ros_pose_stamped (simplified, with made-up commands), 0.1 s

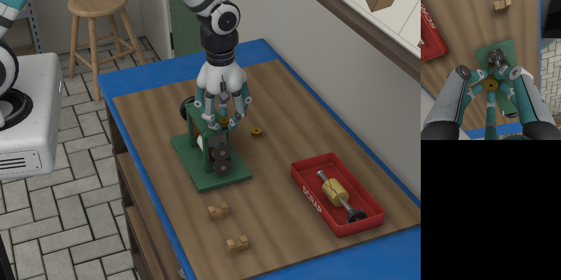R 497 167 153, 0 0 -100, -52 85 0, 34, tips 0 -25 147, 24 -8 146, 15 20 147, -15 21 146, -24 -8 147. Base. Camera 362 -1067 986, 7 81 -58, 99 -12 -6
pose: {position: {x: 0.4972, y: 0.1675, z: 0.1530}, orientation: {x: 0.272, y: -0.962, z: 0.001, w: 0.001}}
gripper: {position: 0.0344}
thumb: {thumb_x: 0.0000, thumb_y: -0.0252, thumb_z: 0.1465}
index: {index_x: 0.0240, index_y: -0.0078, index_z: 0.1465}
middle: {middle_x: 0.0148, middle_y: 0.0202, middle_z: 0.1468}
ring: {ring_x: -0.0148, ring_y: 0.0206, ring_z: 0.1461}
little: {little_x: -0.0238, little_y: -0.0076, little_z: 0.1467}
base: {forward: 0.0000, left: 0.0000, turn_left: 0.000}

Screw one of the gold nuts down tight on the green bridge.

pose: {position: {x: 0.4975, y: 0.1671, z: 0.1534}, orientation: {x: 0.477, y: -0.879, z: 0.001, w: 0.001}}
gripper: {position: 0.0338}
thumb: {thumb_x: 0.0000, thumb_y: -0.0253, thumb_z: 0.1465}
index: {index_x: 0.0241, index_y: -0.0077, index_z: 0.1464}
middle: {middle_x: 0.0147, middle_y: 0.0201, middle_z: 0.1469}
ring: {ring_x: -0.0147, ring_y: 0.0206, ring_z: 0.1461}
little: {little_x: -0.0235, little_y: -0.0075, little_z: 0.1467}
base: {forward: 0.0000, left: 0.0001, turn_left: 0.000}
